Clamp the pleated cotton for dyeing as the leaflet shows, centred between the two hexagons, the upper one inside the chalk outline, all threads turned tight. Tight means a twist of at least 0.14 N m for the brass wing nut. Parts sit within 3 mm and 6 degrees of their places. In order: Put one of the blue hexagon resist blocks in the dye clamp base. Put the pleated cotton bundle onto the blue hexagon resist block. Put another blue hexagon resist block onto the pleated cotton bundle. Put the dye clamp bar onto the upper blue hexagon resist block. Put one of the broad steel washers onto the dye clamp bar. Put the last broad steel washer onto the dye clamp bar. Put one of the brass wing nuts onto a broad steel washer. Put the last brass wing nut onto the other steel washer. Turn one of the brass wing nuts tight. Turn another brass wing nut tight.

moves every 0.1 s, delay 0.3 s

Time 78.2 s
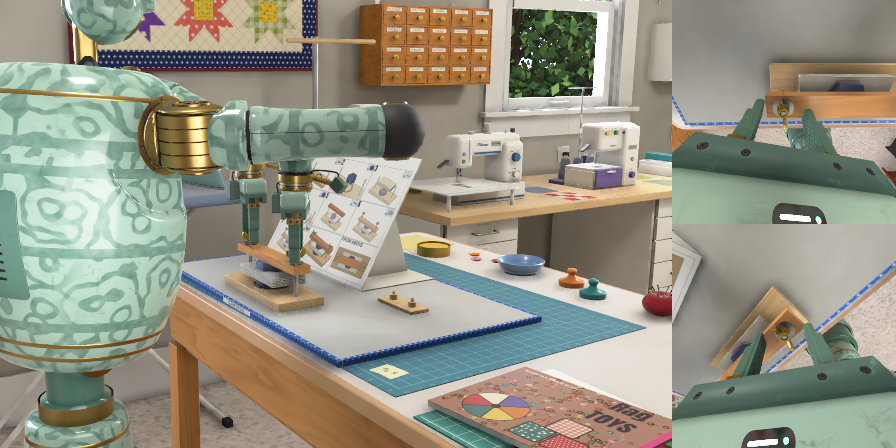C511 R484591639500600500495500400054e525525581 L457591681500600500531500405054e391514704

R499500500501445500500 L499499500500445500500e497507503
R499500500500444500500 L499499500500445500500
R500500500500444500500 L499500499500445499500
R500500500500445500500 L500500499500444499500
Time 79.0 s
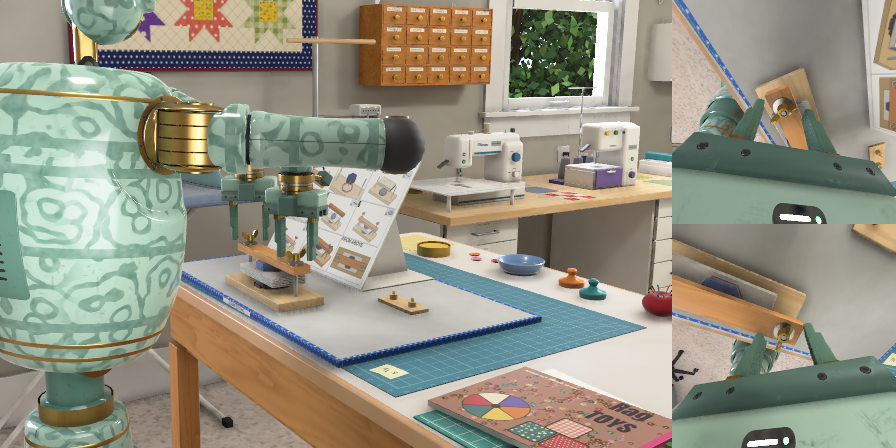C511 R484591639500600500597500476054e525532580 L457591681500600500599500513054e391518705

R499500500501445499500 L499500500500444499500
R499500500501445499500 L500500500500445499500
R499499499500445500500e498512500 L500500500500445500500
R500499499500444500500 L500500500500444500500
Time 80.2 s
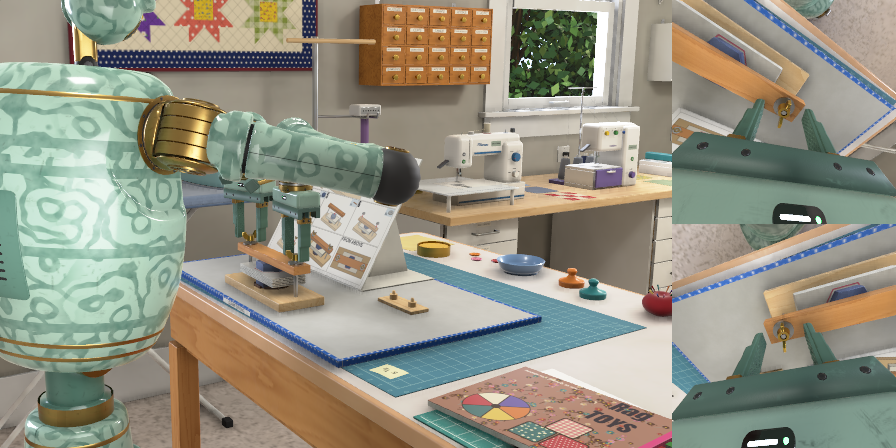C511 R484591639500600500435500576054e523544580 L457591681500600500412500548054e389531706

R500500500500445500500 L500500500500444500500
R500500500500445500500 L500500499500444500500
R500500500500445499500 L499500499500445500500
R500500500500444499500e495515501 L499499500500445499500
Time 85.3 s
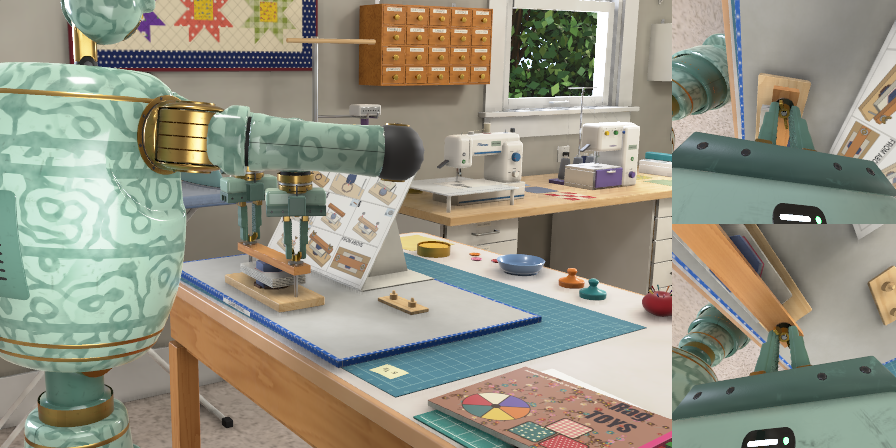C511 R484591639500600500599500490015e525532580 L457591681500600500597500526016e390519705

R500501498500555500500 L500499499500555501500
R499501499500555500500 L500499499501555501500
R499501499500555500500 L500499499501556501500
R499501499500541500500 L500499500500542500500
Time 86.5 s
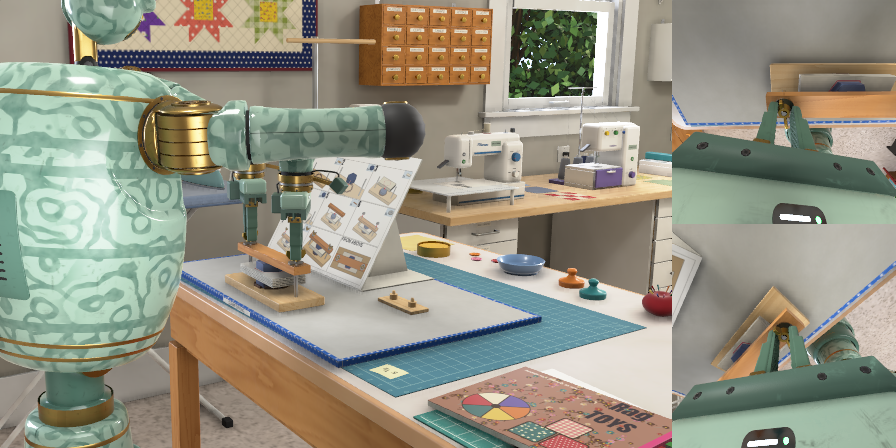C511 R484591639500600500494500400043e525525581 L457591681500600500531500405049e391513704

R500499500500485500500 L499499500500486500500
R500500500500463500500 L499499500500463500500
R500500499500449500500 L500500500500448500500e497508503
R500500499500445500500 L500500500500445499500
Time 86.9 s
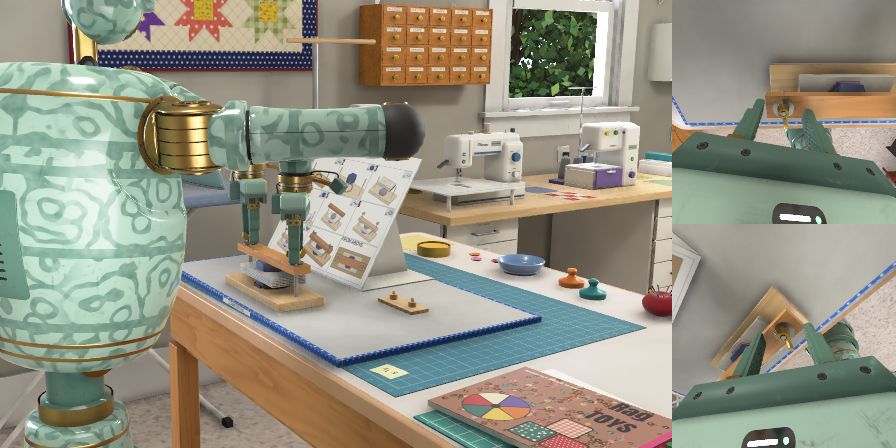C511 R484591639500600500497500400054e525525581 L457591681500600500533500406054e392514704

R499500500500444499500 L499500499500445499500
R499500500500444500500 L499500499500444500500
R500499500500444500500 L500500500500444500500
R500500499500445500500 L500499500500445499500
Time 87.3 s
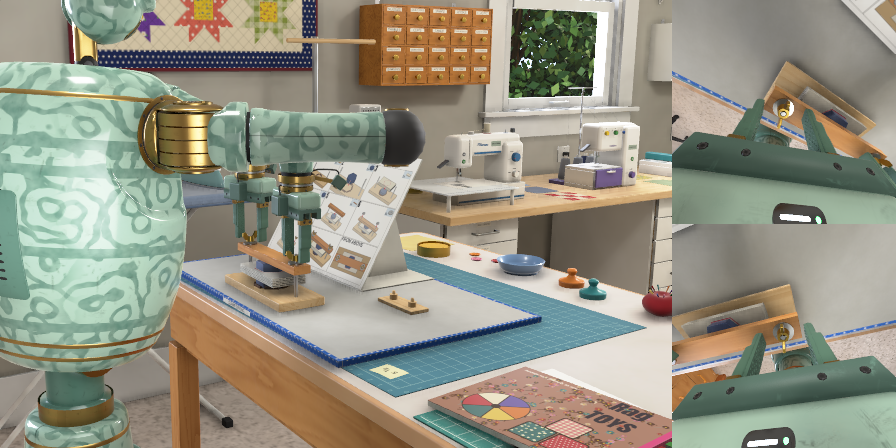C511 R484591639500600500566500425054e525529580 L457591681500600500589500454054e391517705

R500500499500445500500 L499499500500445499500
R499499500500445500500e499513500 L499500499499444499500
R499499500500445500500 L500500500500444499500
R500500500501444499500 L500500500500444500500
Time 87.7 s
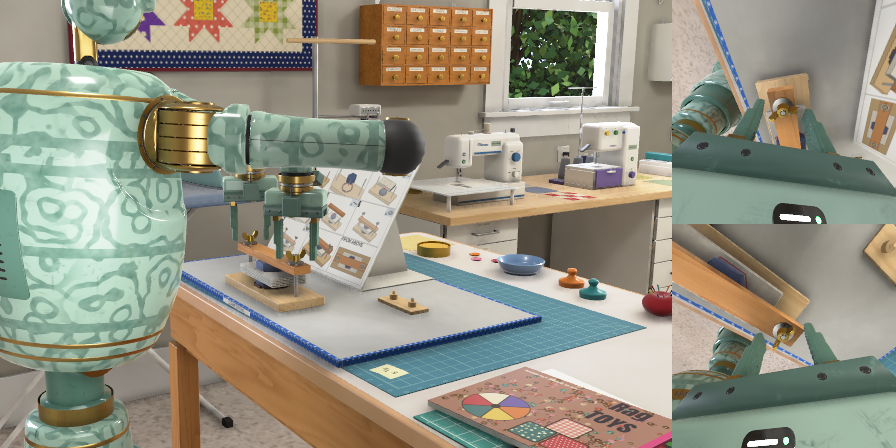C511 R484591639500600500600500499054e525532580 L457591681500600500594500535054e390519705

R500500500501444500500 L500499500500445500500
R500500499500445500500 L499500499500445500500e497511502
R499500500500445499500 L499500500500445499500
R499500500500444499500 L500500500500444499500
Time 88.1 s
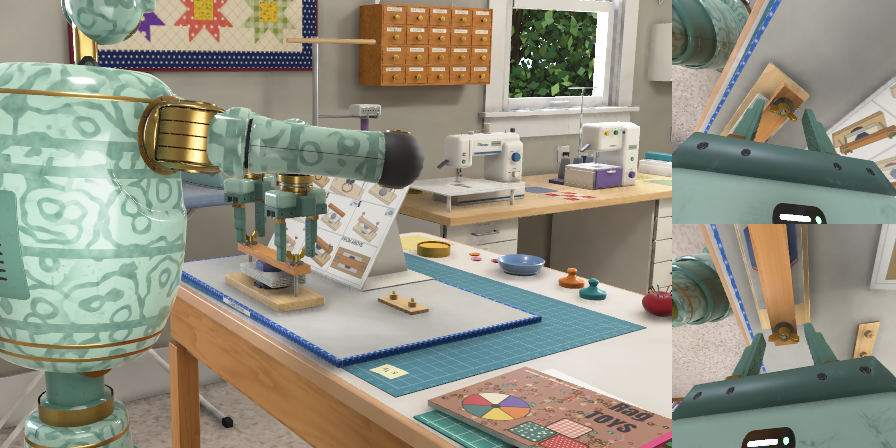C511 R484591639500600500567500574054e524537579 L457591681500600500536500593054e390523706

R500500500500444500500 L500499500500444500500
R500499500500445500500 L500500499500445500500
R500499499501445500500 L500500499500445499500
R499500499501445500500 L499500499500445499500e499515500
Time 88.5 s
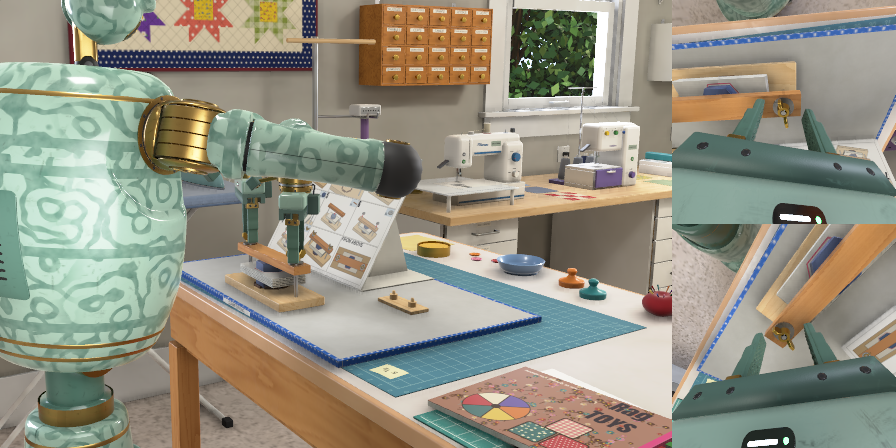C511 R484591639500600500490500599054e524541580 L457591681500600500455500589054e389527706

R499500500500445500500 L499499500500444500500
R500500500500444499500e496514501 L499500500500444500500
R501500500501444499500 L500500500500445500500
R499500500500445500500 L500500499500445500500
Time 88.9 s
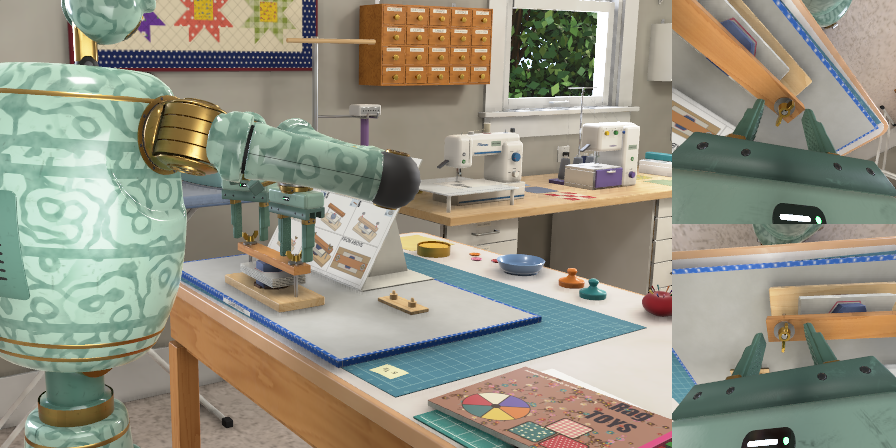C511 R483591639500600500420500560054e523546579 L457591681500600500404500527054e389533706

R499499500500445500500 L500499499500444500500
R500499500500445500500 L499500500500444499500
R500500499500445500500e495516501 L499500500500445499500
R499500499500444499500 L500500500500445500500
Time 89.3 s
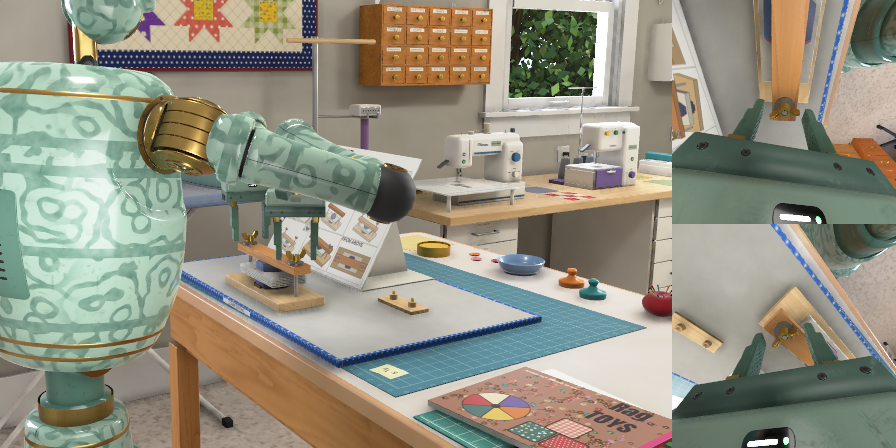C511 R484591639500600500402500480054e521551580 L457591681500600500416500446054e389539706

R499500500500447499500 L500500499500447500500
R500500500500451500500 L500499499500451500500
R500500500500459500500e493514500 L499499499500459500500e501522491
R500500499500477500500 L499500500500477500500
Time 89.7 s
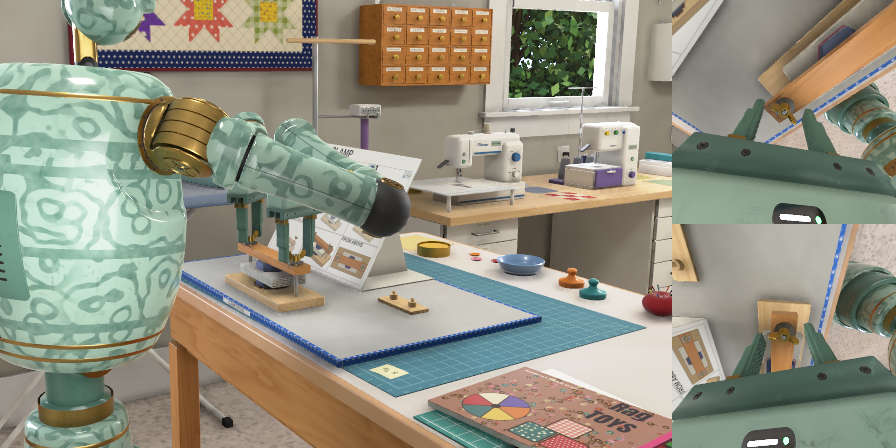C511 R484591639500600500449500414054e519557580 L457591681500600500483500401054e389545704

hold
hold
hold
R499499500500500500460 L500499499500500500460
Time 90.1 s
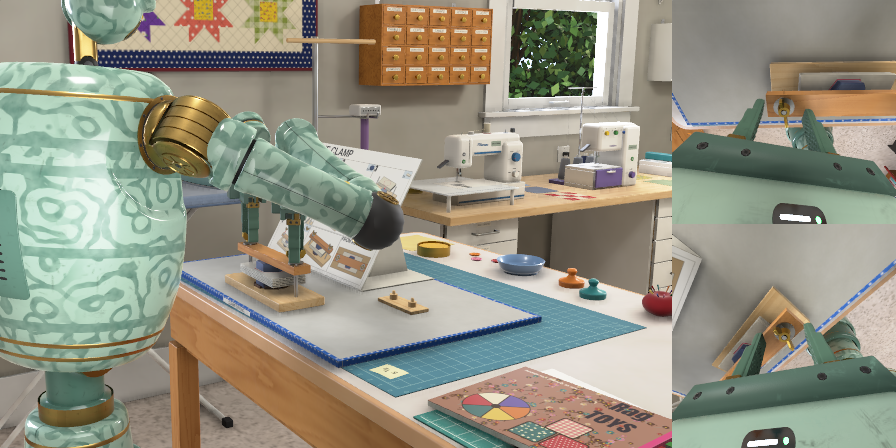C511 R484591639500600500495500400054e517561580 L457591681500600500531500405054e389551702

R499499500500500500460 L500499499500500500460
R500499500500500500464 L500500499500500500460
L499500500500500500480
hold
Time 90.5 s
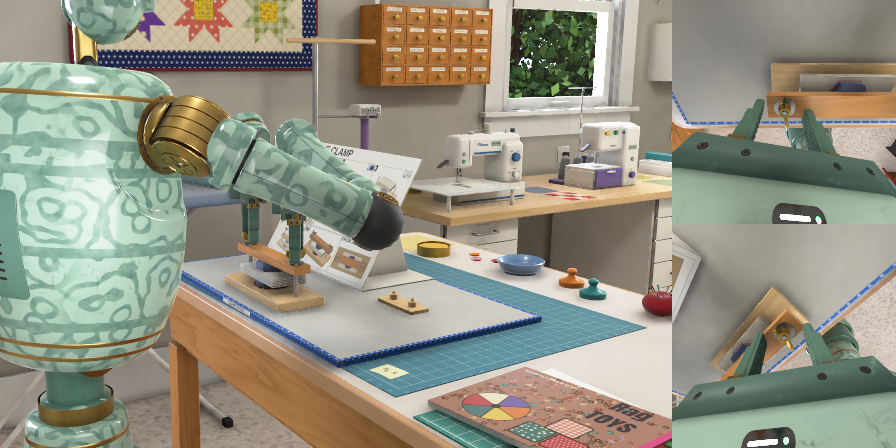C511 R484591639500600500495500400021e517561580 L457591681500600500531500405036e389550702

hold
R500500500500507500500 L499500500500507500500
R500500500500528500500 L499500500500528500500
R500500500500547500500 L500500500500547500500
